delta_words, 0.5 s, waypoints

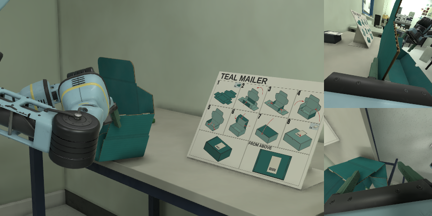R -171 348 1428, 16 82 55, -65 51 -56, 108. L -212 322 1780, 67 15 -73, -74 5 -67, 4. Base. Camera 1235, 0 18 98, 100 1 0

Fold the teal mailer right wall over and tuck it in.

R left 22 down 11 away 69 tipnear 2 cw 10 open 2 L right 5 down 15 near 13 tipnear 1 cw 1 tipleft 3 close 4 B500500501
